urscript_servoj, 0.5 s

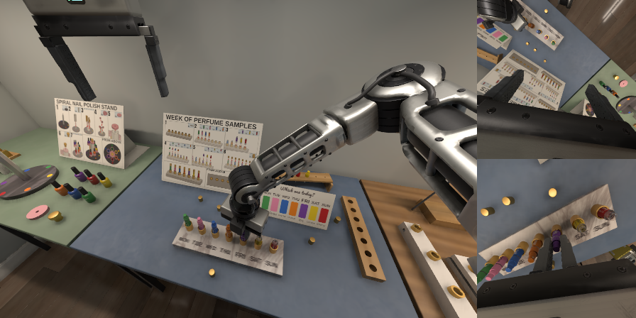R joints 100 19 -125 115 -95 57 133, 333 -62 90, 0 0 -100, -61 -79 0, 15. L joints 128 29 -96 83 -58 106 -124, 430 130 463, 0 0 -100, 0 100 0, 110. Torso joints 444. Base. Camera 123 -13 546, 76 -12 -64, -16 -99 0
servoj([1.7505, 0.3267, -2.1889, 2.0148, -1.6604, 0.9970, 2.3201]) # right
rq_move(221) # right
servoj([2.2281, 0.5046, -1.6767, 1.4404, -1.0201, 1.8525, -2.1569]) # left
rq_move(0) # left
set_torso([0.444])
set_base([0.000, 0.000, 0.0000])

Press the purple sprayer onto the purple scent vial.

servoj([1.7673, 0.3372, -2.1749, 2.0317, -1.6398, 1.0113, 2.3153]) # right
rq_move(255) # right
servoj([2.2288, 0.5038, -1.6764, 1.4377, -1.0195, 1.8542, -2.1580]) # left
set_base([0.000, 0.000, 0.0003])
